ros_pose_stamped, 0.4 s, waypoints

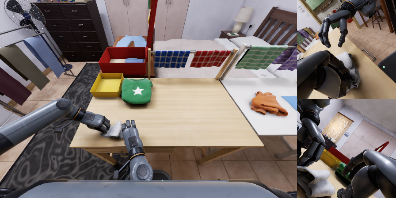R 342 106 844, 65 22 -73, 69 22 69, 30, tips 17 24 124, 26 70 125, 6 70 125, -15 71 121. L 359 254 797, -5 -16 -99, 4 99 -16, 0, tips 18 -47 119, 25 -59 124, 6 -58 123, -13 -55 121. Base. Head 0 50. Camera 127 0 1349, 64 0 -77, 0 -100 0
right_pose: {position: {x: 0.3422, y: 0.1063, z: 0.8435}, orientation: {x: 0.546, y: 0.753, z: 0.302, w: 0.212}}
right_gripper: {position: 0.0301}
right_thumb: {thumb_x: 0.0170, thumb_y: 0.0236, thumb_z: 0.1237}
right_index: {index_x: 0.0256, index_y: 0.0701, index_z: 0.1248}
right_middle: {middle_x: 0.0056, middle_y: 0.0702, middle_z: 0.1248}
right_ring: {ring_x: -0.0147, ring_y: 0.0708, ring_z: 0.1214}
left_pose: {position: {x: 0.3593, y: 0.2539, z: 0.7972}, orientation: {x: -0.020, y: -0.996, z: 0.081, w: 0.026}}
left_gripper: {position: 0.0000}
left_thumb: {thumb_x: 0.0177, thumb_y: -0.0469, thumb_z: 0.1192}
left_index: {index_x: 0.0246, index_y: -0.0592, index_z: 0.1242}
left_middle: {middle_x: 0.0056, middle_y: -0.0585, middle_z: 0.1232}
left_ring: {ring_x: -0.0133, ring_y: -0.0554, ring_z: 0.1211}
base: {forward: 0.0000, left: 0.0000, turn_left: 0.000}
head: {pan: -0.001, tilt: 0.872}

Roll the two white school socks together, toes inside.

right_pose: {position: {x: 0.3425, y: 0.1065, z: 0.8434}, orientation: {x: 0.546, y: 0.753, z: 0.301, w: 0.212}}
right_thumb: {thumb_x: 0.0169, thumb_y: 0.0236, thumb_z: 0.1239}
right_index: {index_x: 0.0255, index_y: 0.0703, index_z: 0.1249}
right_middle: {middle_x: 0.0056, middle_y: 0.0701, middle_z: 0.1249}
right_ring: {ring_x: -0.0149, ring_y: 0.0710, ring_z: 0.1214}
left_pose: {position: {x: 0.3587, y: 0.2529, z: 0.8046}, orientation: {x: -0.021, y: -0.996, z: 0.085, w: 0.017}}
left_thumb: {thumb_x: 0.0207, thumb_y: -0.0669, thumb_z: 0.1091}
left_index: {index_x: 0.0226, index_y: -0.0391, index_z: 0.1164}
left_middle: {middle_x: 0.0056, middle_y: -0.0494, middle_z: 0.1202}
left_ring: {ring_x: -0.0132, ring_y: -0.0537, ring_z: 0.1212}
